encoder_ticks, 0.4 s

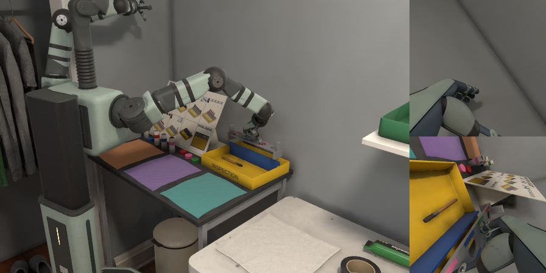R joints 127 39 -26 68 -56 -37 -85, 534 -449 116, 32 -11 -94, 29 96 -1, 48, tips 13 -2 105, 13 80 106, 5 38 53, -8 36 47. L joints 169 2 51 77 76 8 9, 546 137 630, 79 18 -58, -44 -49 -75, 80, tips 12 7 104, 18 -85 106, 3 -86 105, -11 -86 102. Torso joints 733. Base. Camera -872 -1075 757, 79 49 -38, 53 -85 0
3493,2490,1751,2824,1413,1628,1077,48,13,-2,105,13,80,106,5,38,53,-8,36,47,3968,2072,2634,2929,2912,2135,2150,80,12,7,104,18,-85,106,3,-86,105,-11,-86,102,733,0,0,2048

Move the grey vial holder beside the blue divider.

3392,2532,1881,2660,1429,1549,1129,33,13,19,106,14,60,107,5,38,53,-8,37,47,3969,2073,2634,2930,2912,2135,2151,80,12,7,104,18,-85,105,3,-86,105,-11,-87,102,733,0,0,2048
